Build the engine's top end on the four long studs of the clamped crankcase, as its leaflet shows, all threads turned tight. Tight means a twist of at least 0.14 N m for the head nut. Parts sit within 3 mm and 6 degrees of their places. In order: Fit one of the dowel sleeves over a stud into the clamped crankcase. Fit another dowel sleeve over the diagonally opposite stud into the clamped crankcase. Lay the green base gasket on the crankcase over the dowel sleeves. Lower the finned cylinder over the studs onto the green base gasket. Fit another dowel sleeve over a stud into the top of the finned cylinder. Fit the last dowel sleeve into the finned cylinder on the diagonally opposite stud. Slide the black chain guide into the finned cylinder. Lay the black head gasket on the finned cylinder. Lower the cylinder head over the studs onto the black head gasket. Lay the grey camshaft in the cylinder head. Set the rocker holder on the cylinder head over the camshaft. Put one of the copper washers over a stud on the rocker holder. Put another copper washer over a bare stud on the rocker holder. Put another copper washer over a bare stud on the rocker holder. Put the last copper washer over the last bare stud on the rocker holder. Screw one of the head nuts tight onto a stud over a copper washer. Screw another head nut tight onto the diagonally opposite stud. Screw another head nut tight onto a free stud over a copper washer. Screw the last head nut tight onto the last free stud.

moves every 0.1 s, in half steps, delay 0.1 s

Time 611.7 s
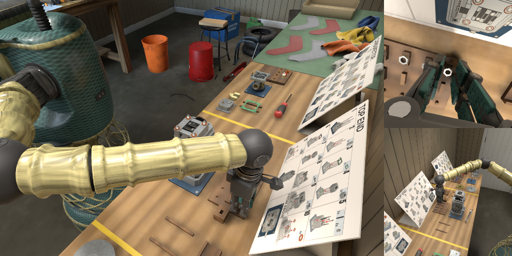C541 R526655345499600501445500417022e410579320

R500500502500500500485
hold
hold
hold
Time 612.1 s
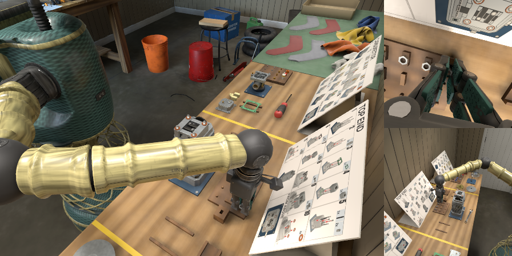C541 R526655345499600500444500417008e410579320

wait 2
R500480502
R498456504
R485426512498492500500e482474498
R472410521498486500500
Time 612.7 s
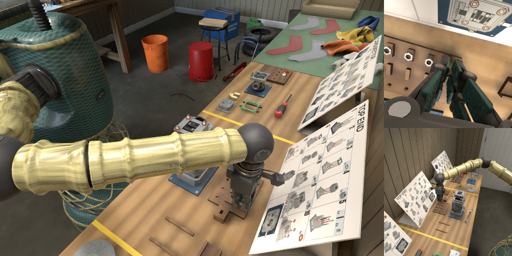C541 R526649345499600500445500416007e410577320

R463400528500480500500
R459394532500478500500e466458497
R456390536500476500500e466464497
R456390536502476502500
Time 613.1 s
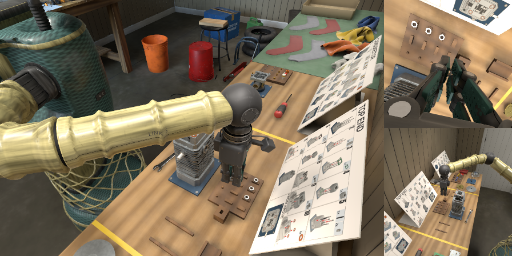C541 R517627351500600500458500409007e402569319

R454392535502476502500
R452394541500474502500e472462503
R438410552500466502500e468472499
R428432559500460502500e460480494
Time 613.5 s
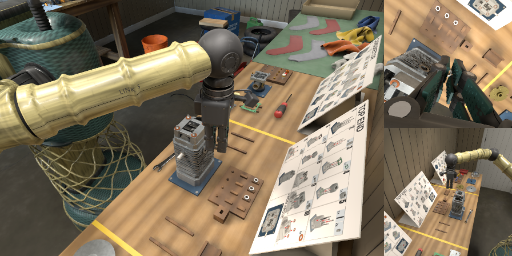C541 R507604360500600500477500403007e395560319

R415462566500454502500e455492487
R412490569502452502500e457502484
R426508559502460502500e465506484
R445514543502470502500e477510488
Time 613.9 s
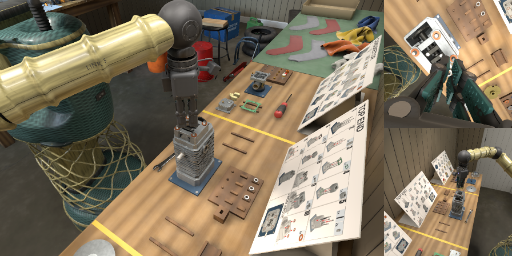C541 R489597373500600500510500401007e385558316

R471518525502482502500
R491522511
R500518502
R500510500
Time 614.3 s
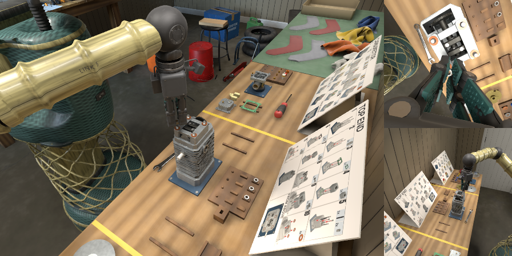C541 R483601378500600500521500402007e382560315

R498504502
hold
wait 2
R500502500
R500504500
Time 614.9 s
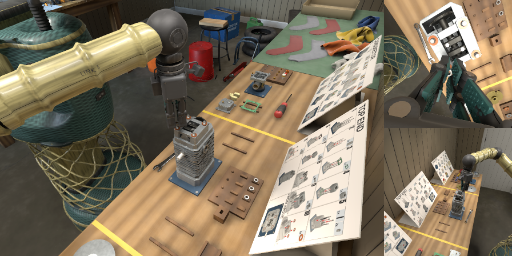C541 R483602377500600500521500402007e382560314

R502506502
R502506502
R500508502
R500508500
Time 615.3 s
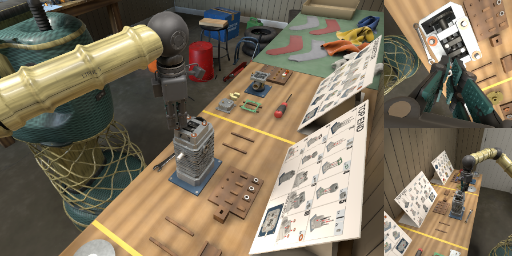C541 R483603378499600500521500402007e382561314

R500504500
hold
hold
R500502502500540500500
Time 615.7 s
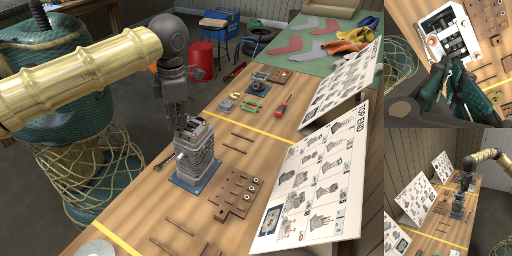C541 R483604377500600500521500402007e382561314

R500500502500582500500e495484506
R500500502500600500500
R500500502500602500500e493478507
R500500502500602500500
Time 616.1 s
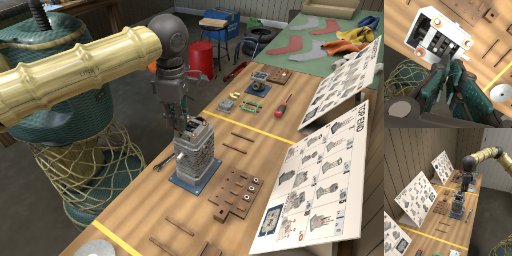C541 R483604377500600500463500407007e381558315

R500500502500604500500e493476509
R500500502500604502500
R500500502500602502500e495476512
R500500502498602500500
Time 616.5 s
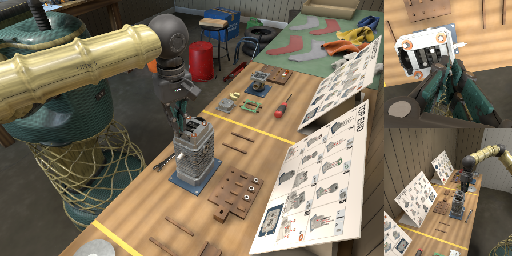C541 R483604377499600500408500461007e379552317

R500500502500602500500e493474513
R500500502500604500500
R500500502500604500500e492470515
R500500502500602500500
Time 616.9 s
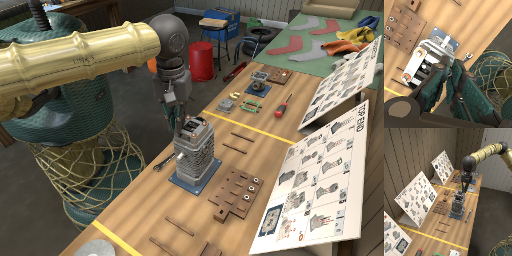C541 R483604377500600500407500538007e377546320

R500500502500604500500e494470517
R500500502500608500500
R500500502500608500500e494464523
R500500502500608502500
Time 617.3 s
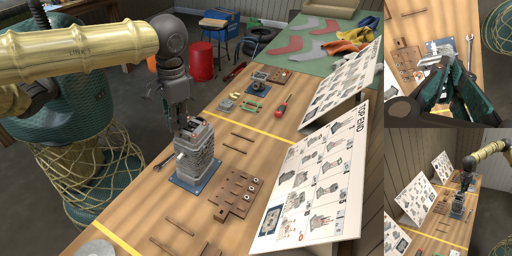C541 R483604377500600500463500593007e375539324

R500500502500606502500e493460527
R500500502500606500500
R500500502500608500500e493458533
R500500502500608500500
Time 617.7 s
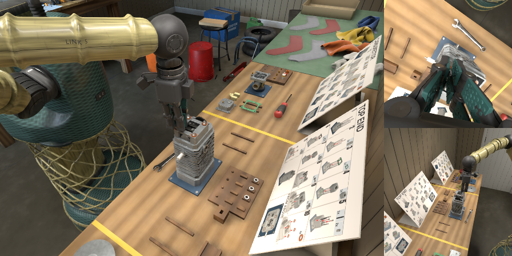C541 R483604377500600500543500590007e374530330

R500502502500610500500e496452542
R500502502500612502500e497450546
R500502502500612502500e499448552
R500502502498612500500e498446560
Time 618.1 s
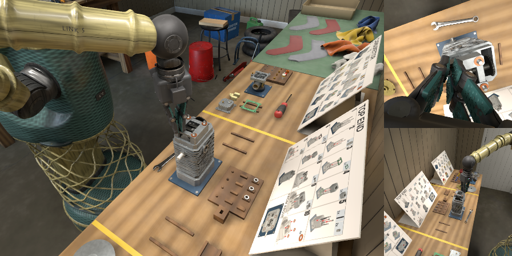C541 R483604377500600501596500527007e372519339

R500502502498608500500
R500500502500600502500e503450565
R500500502500572502500
R500500502500530500500
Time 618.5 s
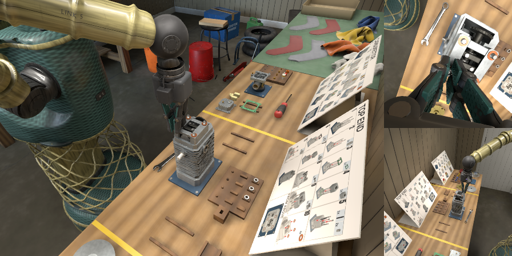C541 R483604377500600500588501452007e372508353

R500500500500506500500
hold
R500500502500500500514
R500500502500498500500
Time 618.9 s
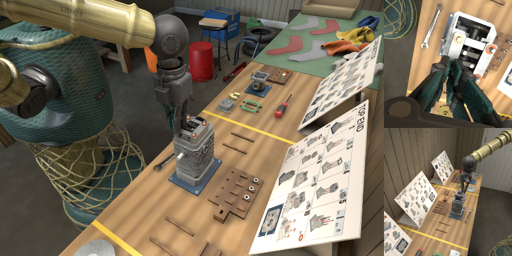C541 R483604377500600500584500445007e372506356

R500498502
R500498500500472500500e500516478
R500498500500430500500e499536450
R500500498500402500500e501550436
